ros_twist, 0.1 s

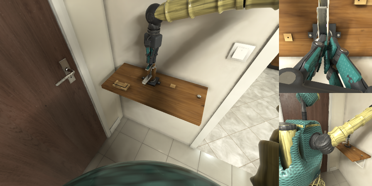R 776 -121 174, -1 1 -100, 74 67 0, 7. Base. Head -4 47. Camera 129 -7 586, 68 -5 -73, -7 -100 0

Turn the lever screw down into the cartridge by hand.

twist: {linear: {x: 0.027, y: 0.009, z: 0.000}, angular: {x: -0.01, y: -0.02, z: -2.08}}
gripper: {position: 0.000}
cmd_vel: {linear: {x: 0.000, y: 0.000}, angular: {z: 0.00}}
head: {pan: 0.00, tilt: 0.00}
